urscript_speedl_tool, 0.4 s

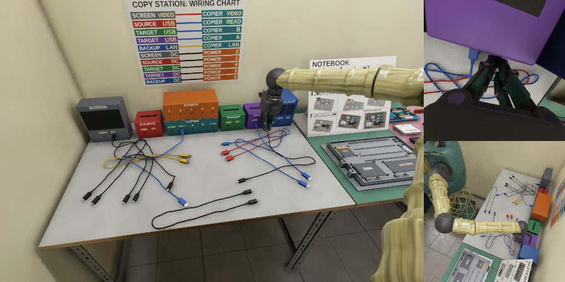R 254 565 790, -1 100 7, 99 0 13, 11. Base. Head -18 40. Camera 1413, 0 64 77, 100 0 0

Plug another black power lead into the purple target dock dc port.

speedl(in_tool([0.011, 0.000, 0.003, -0.01, 0.02, 0.00]), a=5)
rq_move(243)
set_base([0.000, 0.000, 0.000])
set_head([0.00, 0.00])
